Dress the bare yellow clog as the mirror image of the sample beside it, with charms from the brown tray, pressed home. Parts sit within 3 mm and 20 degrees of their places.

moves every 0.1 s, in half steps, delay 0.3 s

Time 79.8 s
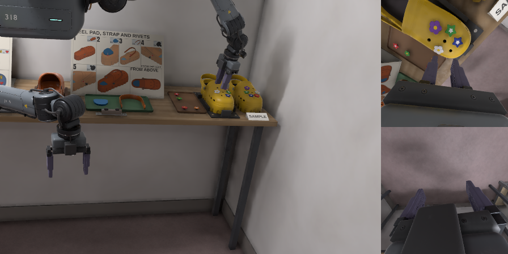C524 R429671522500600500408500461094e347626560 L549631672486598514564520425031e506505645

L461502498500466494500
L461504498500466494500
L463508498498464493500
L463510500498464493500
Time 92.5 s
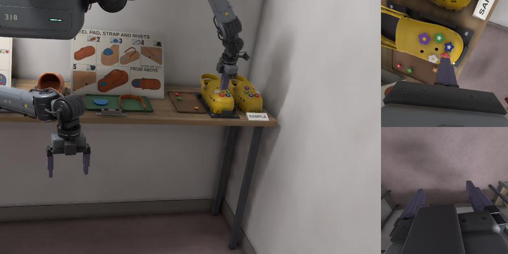C524 R429671522500600500408500461094e347626560 L554631672499597524544522413005e506504644

L505462512498470499540
L503472511498478499540
L500486506498488499528
L499496502500496500500
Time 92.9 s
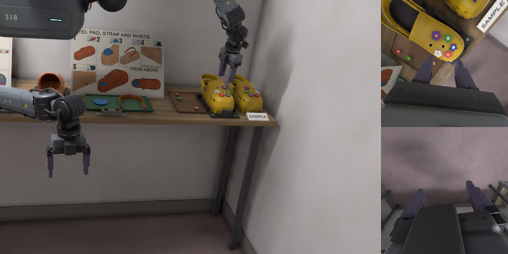C524 R429671522500600500408500461094e347626560 L555621674496598521565519426062e502500647

hold
hold
hold
hold
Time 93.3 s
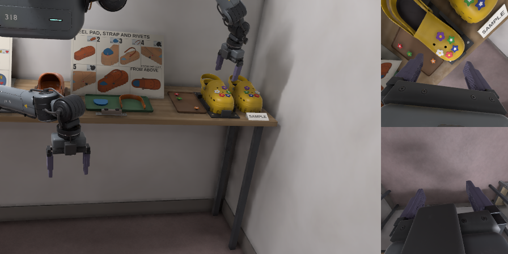C524 R429671522500600500408500461094e347626560 L555619675495598520569518430090e501499647

hold
hold
hold
hold
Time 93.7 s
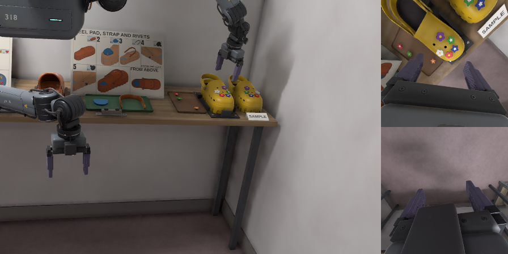C524 R429671522500600500408500461094e347626560 L555619675495598520569518430090e501499647

hold
hold
hold
hold
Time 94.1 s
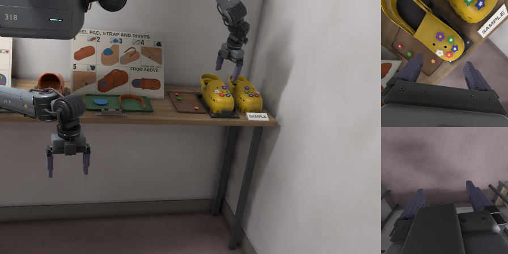C524 R429671522500600500408500461094e347626560 L555619675495598520569518430090e501499647

done
